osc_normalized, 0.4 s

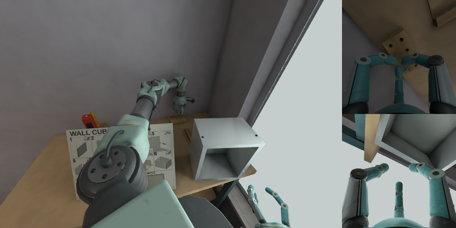R 444 42 884, 66 75 5, -2 -4 100, 50, tips 0 -33 147, 28 16 147, -28 16 146. L 508 628 879, 0 0 -100, -34 -94 0, 15, tips 0 15 132, 13 -7 132, -13 -8 133. Base. Head 57 36. Camera 73 76 1378, 44 68 -59, 84 -55 0

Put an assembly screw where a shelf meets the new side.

[0.000, 0.000, 0.000, 0.000, 0.000, 0.000, 0.30, 0.000, 0.000, 0.000, 0.000, 0.000, 0.000, 0.000, 0.000, 0.000, 0.017, 0.032, -0.104, 0.000, 0.000, 0.000, 0.79, 0.000, 0.000, 0.000, 0.000, 0.000, 0.000, 0.000, 0.000, 0.000, 0.000, 0.000, 0.000, 0.000, 0.000]
